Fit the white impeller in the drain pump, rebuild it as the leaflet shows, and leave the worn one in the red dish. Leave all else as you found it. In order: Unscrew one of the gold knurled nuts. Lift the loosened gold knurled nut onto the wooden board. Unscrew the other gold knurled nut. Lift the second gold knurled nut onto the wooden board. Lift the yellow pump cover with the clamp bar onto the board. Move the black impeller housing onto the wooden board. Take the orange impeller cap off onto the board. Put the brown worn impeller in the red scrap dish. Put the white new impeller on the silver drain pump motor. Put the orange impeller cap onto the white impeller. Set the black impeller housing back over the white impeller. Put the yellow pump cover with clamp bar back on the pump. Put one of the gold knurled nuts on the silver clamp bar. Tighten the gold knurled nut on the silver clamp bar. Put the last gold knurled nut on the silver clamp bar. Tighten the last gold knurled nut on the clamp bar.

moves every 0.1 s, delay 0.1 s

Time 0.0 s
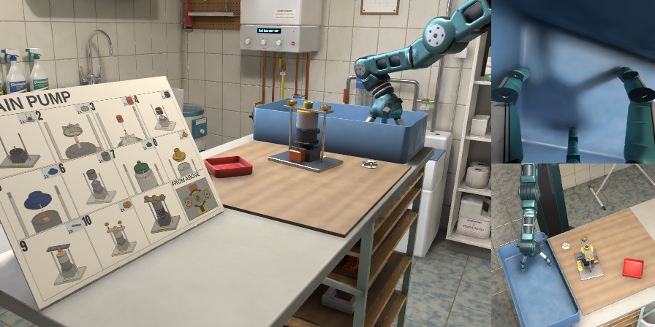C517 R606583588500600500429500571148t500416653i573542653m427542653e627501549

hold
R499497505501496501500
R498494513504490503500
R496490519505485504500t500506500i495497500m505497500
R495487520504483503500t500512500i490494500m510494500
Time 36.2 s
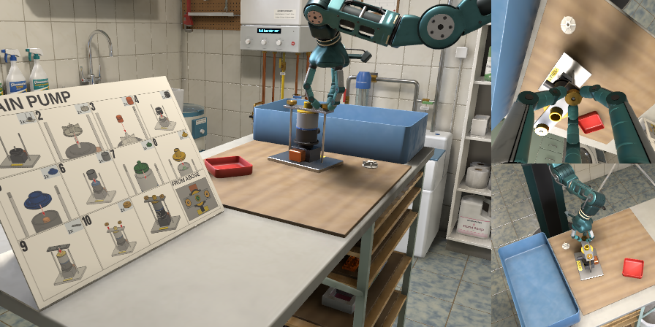C517 R554544545500600500440500420026t500479653i519511653m481511653e605494508

R500500500499472501500t500508497i489494495m511494495
R500500500499454500500t500507497
R501500500500445500500
R501500500501442500500t500507497i489494495m511494495
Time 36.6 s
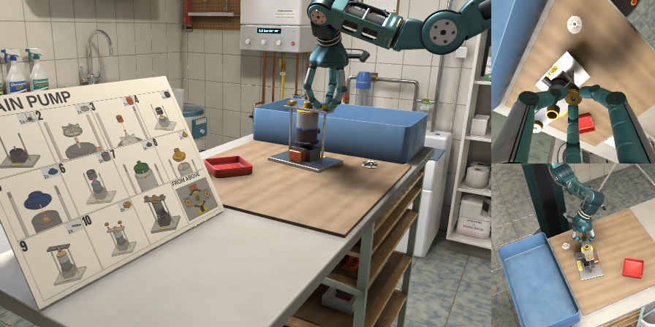C517 R554544545500600499465499406023t500481652i517510652m483510652e608500506

R501499500500441501500t500508496i488493494m512493494
R501499500500442500500t500509496
R501500500500443501500
R501499500500456501500t500504498i494496497m506496497
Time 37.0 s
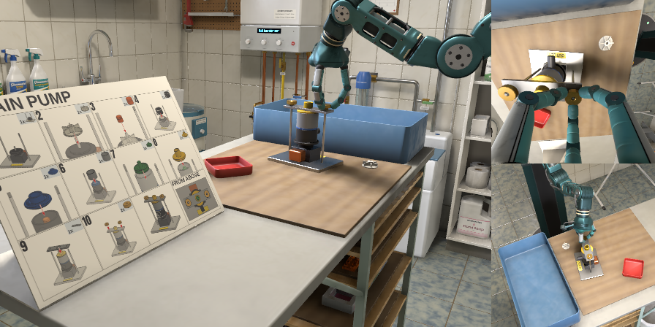C517 R554544545501600500547499412022t500481651i517510652m483510652e618511506

R501499500500475501500t500499500i499500500m500500501
R501500500500501500500i501501500m499500500
R501500500499528500500t500499500i501501500m499501500
R500500500499546500500t500498500i502501500m499501499
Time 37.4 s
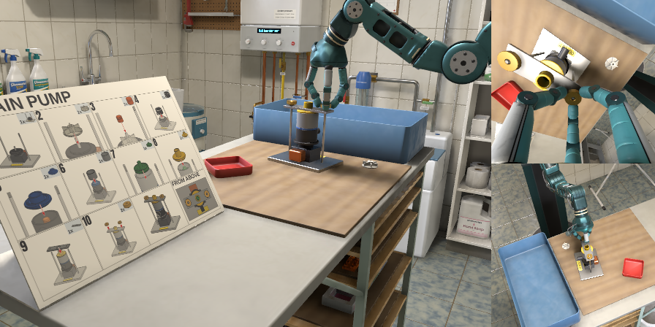C517 R554544545500600500576500435025t500479652i518510652m481511653e621514507

R500500500500555500500t500498500i503502500m498501499
R500500500500558500500t500498500i502501500
R499500500500559500500t500499500
R499499500500558499500t500504501i496498500m503498501
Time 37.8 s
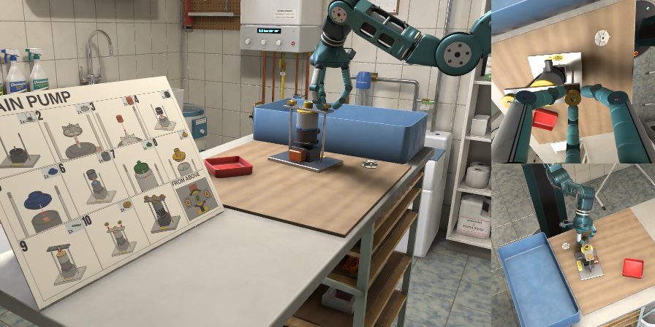C517 R554544545499600499512499401030t500477652i520512652m480512652e614508505

R499499500501556499500t500504501m503498501
R500499500501544499500t500504500i496498500
R500499500501525500500t500501499i499499499
R500500501500498500500t500505498i494496497m506496497
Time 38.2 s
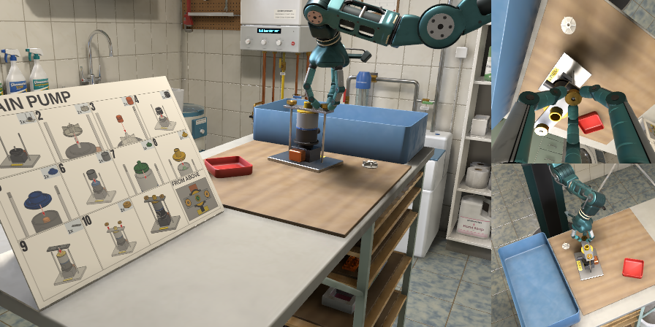C517 R554544545500600500440500420026t500480653i518511653m481511653e605494508

R500500500499472500500t500509496i488493494m511493494
R500500500499454500500t500511495i485491492m514492492
R500500500500445500500t500509496i487493493m511494494
R500500500500442501500t500510496i487492493m512493494
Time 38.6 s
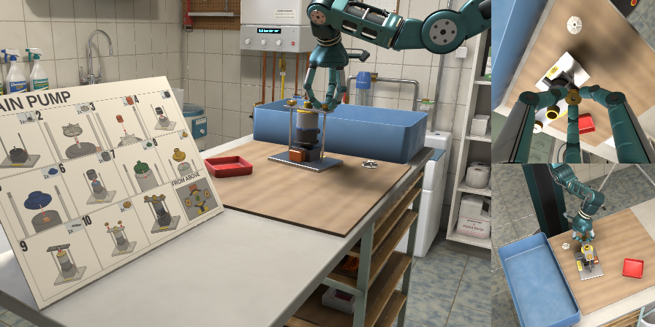C517 R554544545500600499465499406022t500481652i517510652m483510652e608500506

R501499500500441501500
R501499500500442500500
R501500500501444500500
R501499500500456501500t500505498i493496497m506496497
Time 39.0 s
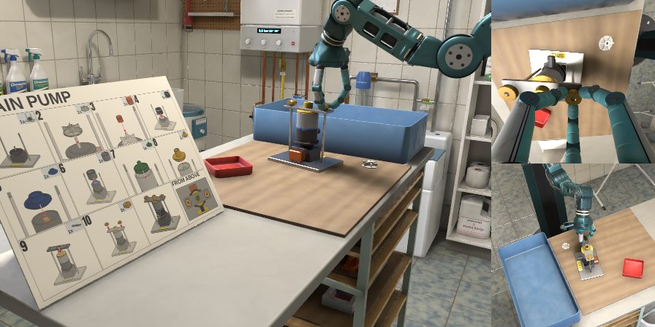C517 R554544545501600499546499411022t500481652i517510652m483510652e618511506

R501499500500475501500t500499500i499500500m501500500
Rt500499500i501500500m499500500
R501500500500498500500t500499500i501501500m499501500
Rt500498499i502501499m498501499
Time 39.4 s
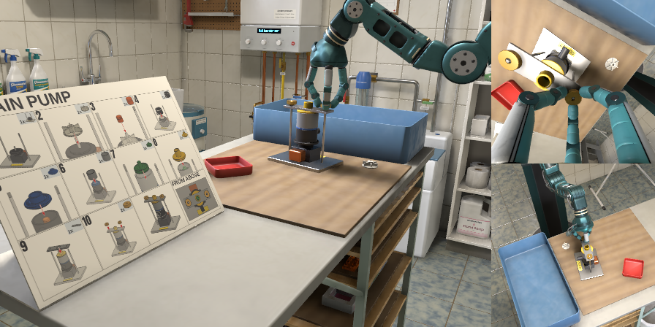C517 R554544545500600500579500439025t500480652i518510653m481511652e621514507

Rt500497499i502501499
R501500500499500500500t500497500i502501500m498501500
Ri502501500
R500500500t500498501i502501501
